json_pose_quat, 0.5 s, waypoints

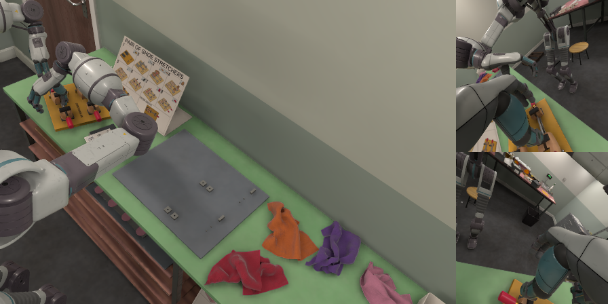R 583 229 181, 7 8 -99, -83 56 -1, 71, tips 21 11 153, 34 103 154, 9 103 154. L 692 372 204, 1 0 -100, 57 82 1, 68, tips 21 -14 154, 34 -102 155, 9 -102 154. Base. Camera -210 -835 1303, 64 22 -74, 45 -88 13
{"right": {"position": [0.583, 0.229, 0.181], "rotation": [0.052, -0.466, 0.883, 0.020], "gripper": 0.071, "thumb": [0.021, 0.011, 0.153], "index": [0.034, 0.103, 0.154], "middle": [0.009, 0.103, 0.154]}, "left": {"position": [0.692, 0.372, 0.204], "rotation": [0.005, 0.296, 0.955, 0.002], "gripper": 0.068, "thumb": [0.021, -0.014, 0.154], "index": [0.034, -0.102, 0.155], "middle": [0.009, -0.102, 0.154]}, "base": [0.000, 0.000, 0.000]}

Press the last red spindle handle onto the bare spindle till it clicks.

{"right": {"position": [0.583, 0.230, 0.180], "rotation": [0.052, -0.466, 0.883, 0.021], "thumb": [0.021, 0.012, 0.153]}, "left": {"position": [0.685, 0.374, 0.210], "rotation": [0.002, 0.296, 0.955, 0.000], "gripper": 0.071, "thumb": [0.021, -0.012, 0.154], "index": [0.034, -0.103, 0.155], "middle": [0.009, -0.103, 0.155]}}
